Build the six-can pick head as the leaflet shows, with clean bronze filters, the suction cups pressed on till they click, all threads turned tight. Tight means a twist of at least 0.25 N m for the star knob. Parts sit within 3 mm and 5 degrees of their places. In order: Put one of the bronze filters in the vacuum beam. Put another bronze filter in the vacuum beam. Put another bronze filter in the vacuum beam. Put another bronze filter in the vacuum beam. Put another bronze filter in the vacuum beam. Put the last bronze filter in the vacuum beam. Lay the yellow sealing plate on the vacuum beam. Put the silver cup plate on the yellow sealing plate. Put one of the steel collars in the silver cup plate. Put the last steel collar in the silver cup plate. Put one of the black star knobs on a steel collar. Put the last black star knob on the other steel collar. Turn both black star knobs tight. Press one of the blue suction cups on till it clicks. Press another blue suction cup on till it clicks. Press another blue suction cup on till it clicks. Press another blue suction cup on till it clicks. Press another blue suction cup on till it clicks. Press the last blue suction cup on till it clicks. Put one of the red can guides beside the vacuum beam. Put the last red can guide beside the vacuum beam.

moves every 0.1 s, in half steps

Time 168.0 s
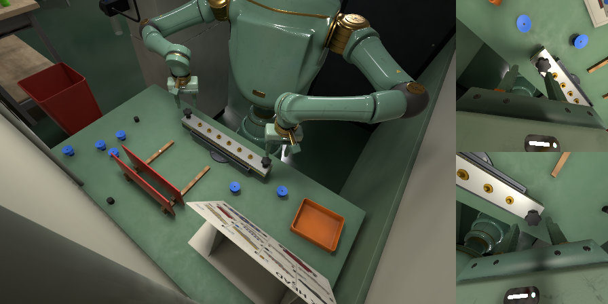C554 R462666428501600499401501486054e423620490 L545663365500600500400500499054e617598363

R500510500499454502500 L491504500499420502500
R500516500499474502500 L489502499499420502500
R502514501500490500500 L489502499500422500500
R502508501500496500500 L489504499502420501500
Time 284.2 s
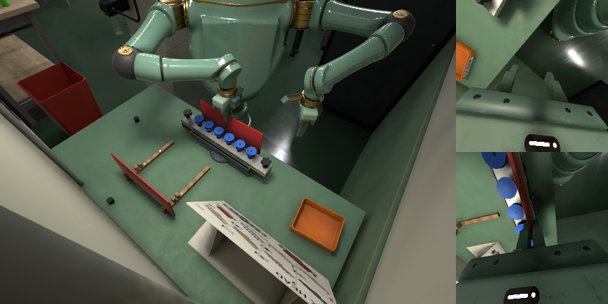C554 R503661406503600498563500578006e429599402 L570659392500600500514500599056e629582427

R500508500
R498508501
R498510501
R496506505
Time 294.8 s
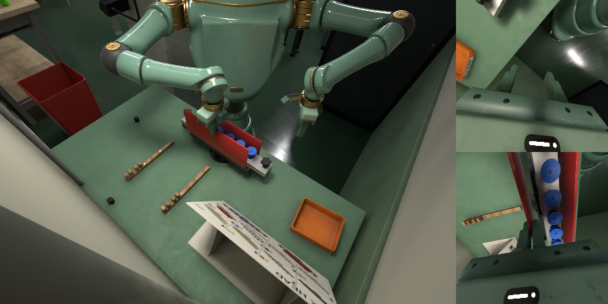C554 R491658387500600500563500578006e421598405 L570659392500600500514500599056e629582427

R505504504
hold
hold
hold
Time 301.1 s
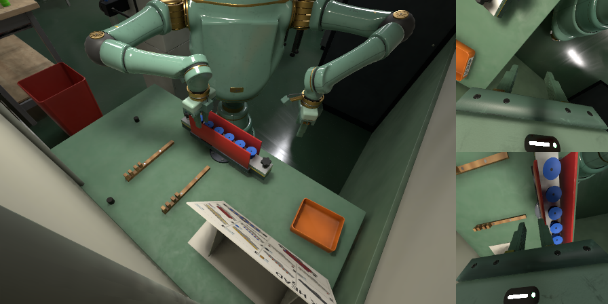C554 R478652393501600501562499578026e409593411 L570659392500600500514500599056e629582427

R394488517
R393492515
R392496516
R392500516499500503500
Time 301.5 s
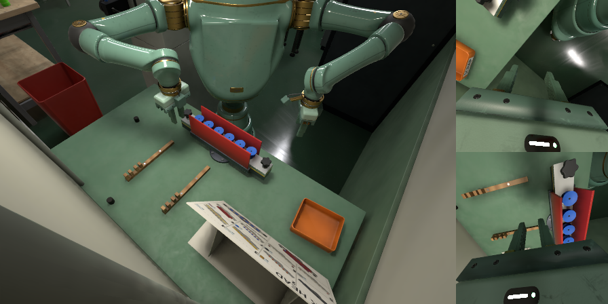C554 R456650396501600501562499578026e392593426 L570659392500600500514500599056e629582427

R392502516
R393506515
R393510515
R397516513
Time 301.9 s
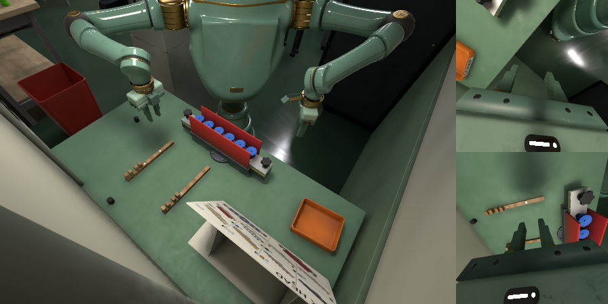C554 R434652399500600500562500578026e380595445 L570659392500600500514500599056e629582427

R408526512
R425532511
R456534507
R480526505
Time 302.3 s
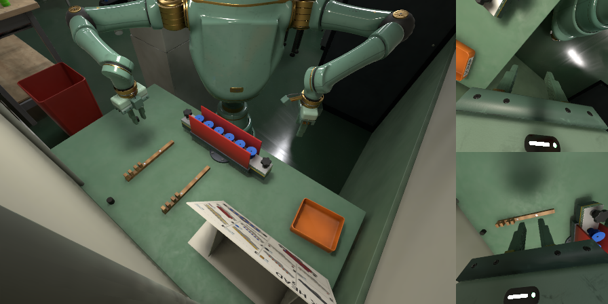C554 R421658401500600500562500578026e376596457 L570659392500600500514500599056e629582427

R494512501
hold
hold
hold
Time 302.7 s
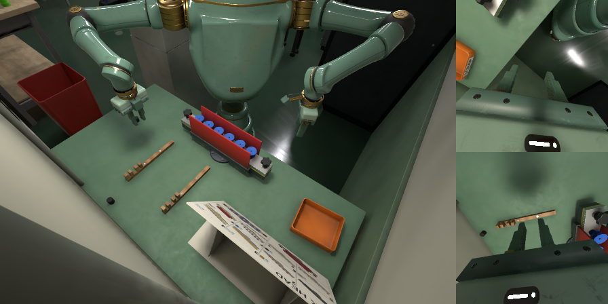C554 R420659400500600500562500578026e376596458 L570659392500600500514500599056e629582427

R501500502
hold
hold
hold
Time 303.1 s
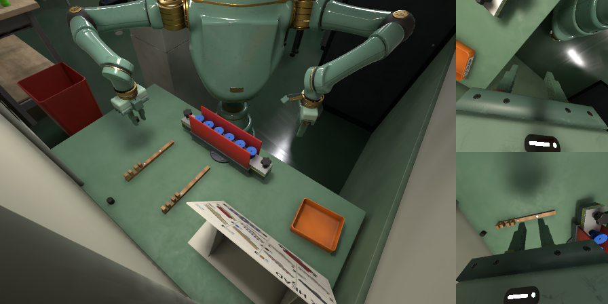C554 R420659401500600500562500578026e376596458 L570659392500600500514500599056e629582427

done
